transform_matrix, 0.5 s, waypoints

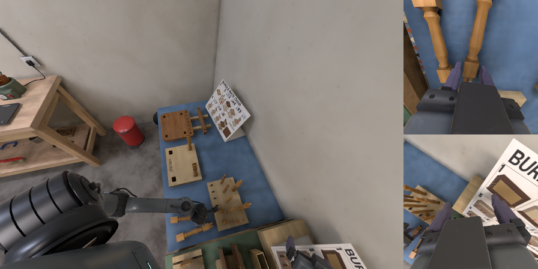R 410 -248 368, 60 -3 -80, 19 -97 18, 94. L 231 92 30, 0 1 -100, 61 80 0, 44. Base. Head 46 57. Camera 209 50 977, 38 39 -84, 72 -69 0
right matrix: 0.779 0.189 0.598 0.410 0.257 -0.966 -0.029 -0.248 0.572 0.176 -0.801 0.368; gripper: 0.094
left matrix: -0.795 0.606 -0.001 0.231 0.606 0.795 0.006 0.092 0.004 0.004 -1.000 0.030; gripper: 0.044
base: 0.000 0.000 0.000
head: 0.804 0.995

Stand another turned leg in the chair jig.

right matrix: 0.779 0.190 0.598 0.410 0.257 -0.966 -0.028 -0.248 0.572 0.175 -0.801 0.368
left matrix: -0.795 0.607 0.001 0.230 0.607 0.795 0.002 0.093 0.001 0.002 -1.000 0.015
head: 0.806 0.995
